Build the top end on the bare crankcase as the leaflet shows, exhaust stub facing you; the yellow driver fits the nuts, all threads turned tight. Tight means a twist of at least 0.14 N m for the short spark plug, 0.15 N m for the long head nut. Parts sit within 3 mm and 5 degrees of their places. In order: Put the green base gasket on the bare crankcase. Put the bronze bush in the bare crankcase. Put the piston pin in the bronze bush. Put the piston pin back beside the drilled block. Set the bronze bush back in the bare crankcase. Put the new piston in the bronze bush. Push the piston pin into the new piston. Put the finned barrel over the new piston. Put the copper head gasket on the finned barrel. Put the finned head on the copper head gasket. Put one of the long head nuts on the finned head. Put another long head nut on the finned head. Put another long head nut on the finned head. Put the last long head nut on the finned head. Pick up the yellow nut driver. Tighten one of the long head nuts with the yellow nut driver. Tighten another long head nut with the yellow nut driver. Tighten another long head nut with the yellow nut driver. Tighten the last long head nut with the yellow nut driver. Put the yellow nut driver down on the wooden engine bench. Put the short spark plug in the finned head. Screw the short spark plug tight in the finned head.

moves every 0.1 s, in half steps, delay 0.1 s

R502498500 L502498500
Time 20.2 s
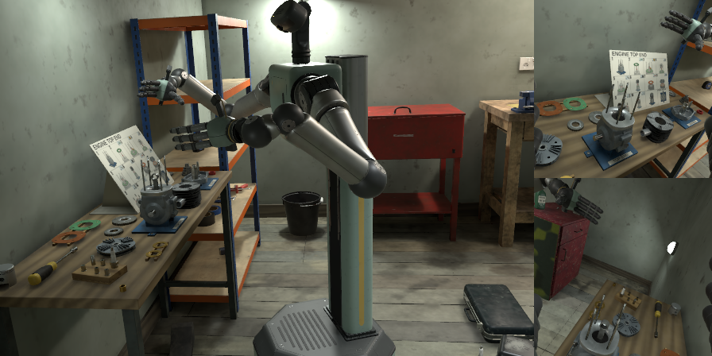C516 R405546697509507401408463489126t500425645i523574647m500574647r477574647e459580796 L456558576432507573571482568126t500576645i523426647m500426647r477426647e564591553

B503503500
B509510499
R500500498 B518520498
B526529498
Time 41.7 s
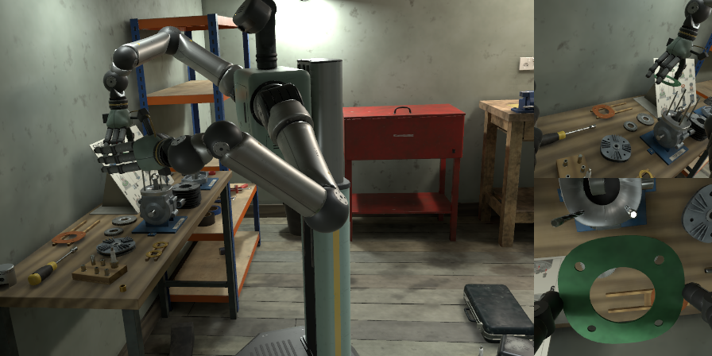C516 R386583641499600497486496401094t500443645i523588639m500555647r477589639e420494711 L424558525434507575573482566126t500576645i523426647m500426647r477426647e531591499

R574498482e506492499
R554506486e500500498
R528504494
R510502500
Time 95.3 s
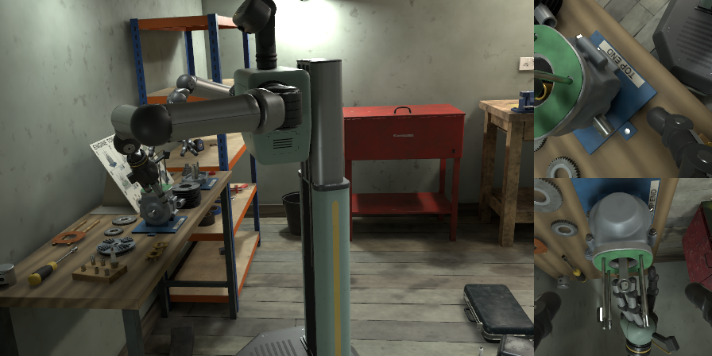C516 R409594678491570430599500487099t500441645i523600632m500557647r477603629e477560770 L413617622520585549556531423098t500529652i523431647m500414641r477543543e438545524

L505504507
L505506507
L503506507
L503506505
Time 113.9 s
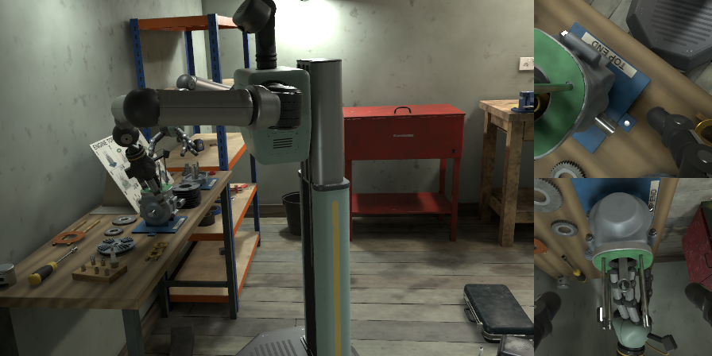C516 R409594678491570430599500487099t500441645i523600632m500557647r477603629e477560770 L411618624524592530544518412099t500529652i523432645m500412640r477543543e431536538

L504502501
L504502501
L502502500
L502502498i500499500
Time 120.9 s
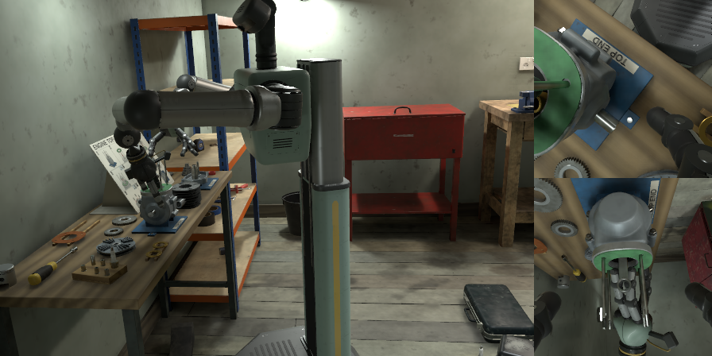C516 R409594678491570430599500487099t500441645i523600632m500557647r477603629e477560770 L410618623519593532541522412099t500529652i523432645m500413641r477543543e432537535

L497500495502504511500
L497500493502504511500
L497500493502504509500
L497500493502504509500e505496489
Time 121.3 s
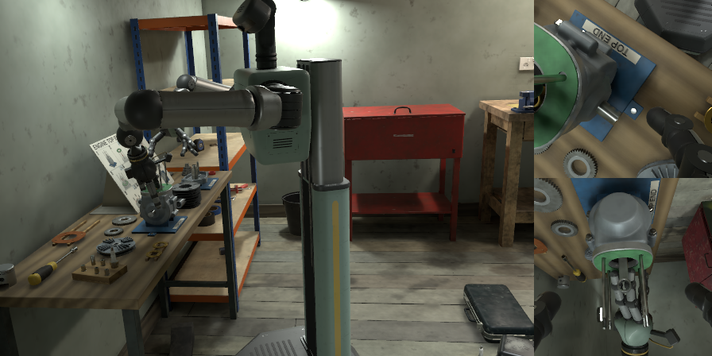C516 R409594678491570430599500487099t500441645i523600632m500557647r477603629e477560770 L409619622513593533536526411099t500529652i523432645m500413641r477543543e433537533

L497502495502504509500
L499500496502504509500
L501498496501502504500
L502498498
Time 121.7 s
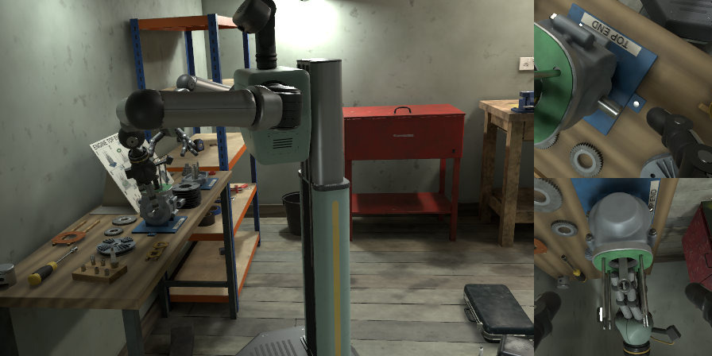C516 R409594678491570430599500487099t500441645i523600632m500557647r477603629e477560770 L408619621509594534533529410099t500529652i523432645m500413641r477543543e434537531

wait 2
Lm500504502
hold
Lm500504502
Lm500504502
hold
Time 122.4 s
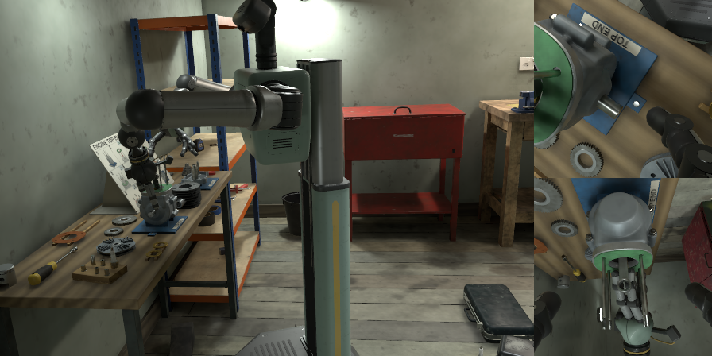C516 R409594678491570430599500487099t500441645i523600632m500557647r477603629e477560770 L408619621509594534533529410092t500529652i523432645m500419644r477543543e434537531

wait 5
L502500498
L504500499500498500500
L504502499500498498500
hold
L504500501
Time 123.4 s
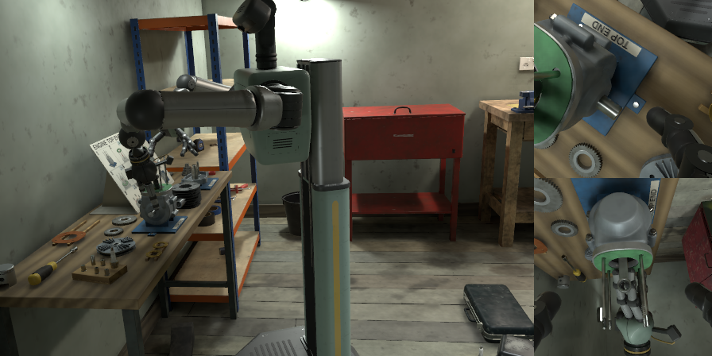C516 R409594678491570430599500487099t500441645i523600632m500557647r477603629e477560770 L408620621510593534534529411092t500529652i523431645m500419644r477543543e434537531

L506500501
L506500501500498500500
L504500501498498498500
L502500500498498498500
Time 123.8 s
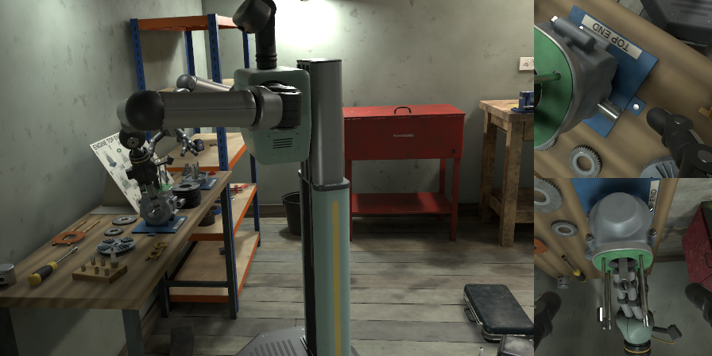C516 R409594678491570430599500487099t500441645i523600632m500557647r477603629e477560770 L409620622510593534535529411092t500529652i523431645m500419644r477543543e433537532

L504500501498498498500i500500499
hold
L504502501498498500500
L504500501498496498500
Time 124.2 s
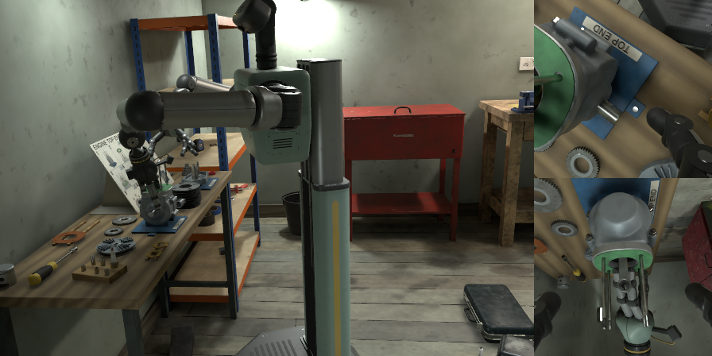C516 R409594678491570430599500487099t500441645i523600632m500557647r477603629e477560770 L409620622511593534536528411092t500529652i523430644m500419644r477543543e433537532

L506500501
L506500501497498497500m500501500
L504500501497498497500
L504500501497496497500
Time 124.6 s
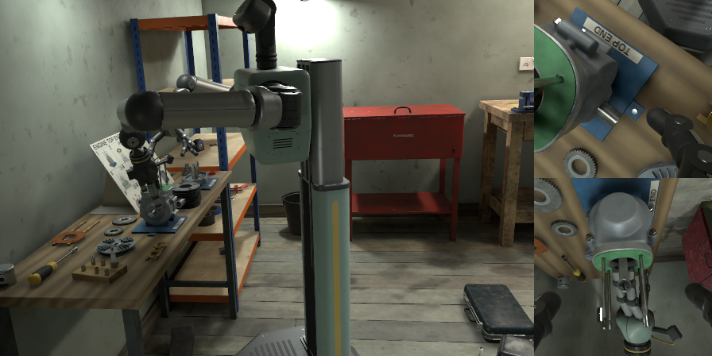C516 R409594678491570430599500487099t500441645i523600632m500557647r477603629e477560770 L410620623512594533539526412092t500529652i523430643m500419644r477543543e433538533

L506500501497496495500
Li500501500m500501501
L504502501498498498500m500502501
hold
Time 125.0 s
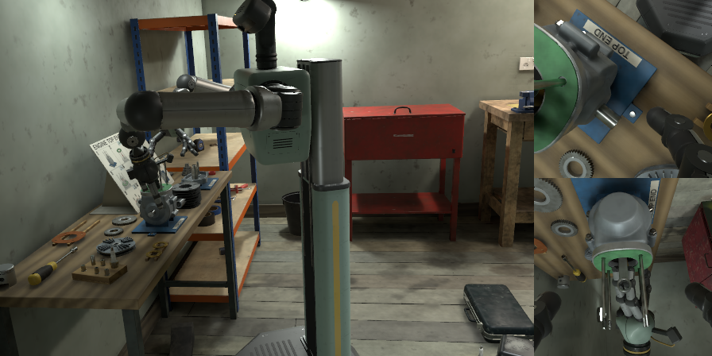C516 R409594678491570430599500487099t500441645i523600632m500557647r477603629e477560770 L410620623514593533541525412092t500529652i523430643m500420644r477543543e432538534

hold
Lm500502501
L502500500
L502498500
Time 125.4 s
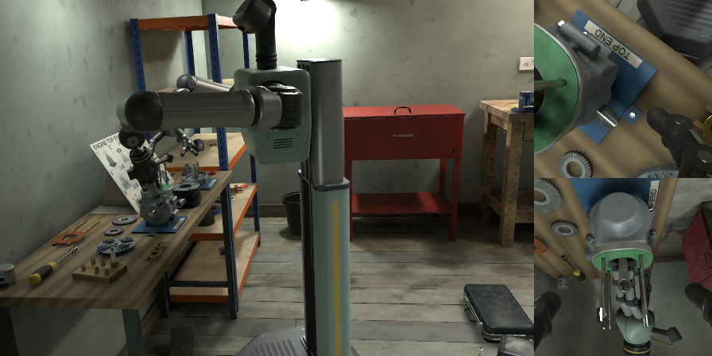C516 R409594678491570430599500487099t500441645i523600632m500557647r477603629e477560770 L410620623514593533542525413091t500529652i523430643m500420644r477543543e432538534

hold
L502496498
L502496498i500499500
L504496499498500500500
